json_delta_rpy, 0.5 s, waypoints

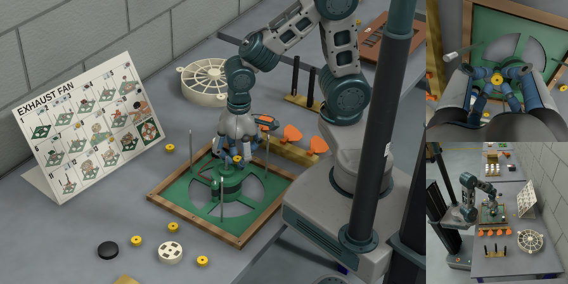R 357 137 888, 0 0 -100, 35 94 0, 30, tips 0 -25 158, 25 0 158, 0 24 157, -24 0 158. Base. Camera -609 1089 2024, 58 -52 -63, -67 -74 0

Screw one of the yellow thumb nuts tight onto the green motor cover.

{"arm": {"position": {"x": 0.2, "y": -0.4, "z": 0.0}, "rotation": {"roll": 0.1, "pitch": 0.0, "yaw": -18.2}, "grip": 0.04, "thumb": {"thumb_x": 0.0, "thumb_y": 10.7, "thumb_z": -2.7}, "index": {"index_x": -13.8, "index_y": 0.0, "index_z": -4.1}, "middle": {"middle_x": 0.0, "middle_y": -13.0, "middle_z": -3.7}, "ring": {"ring_x": 14.1, "ring_y": 0.0, "ring_z": -4.1}}}
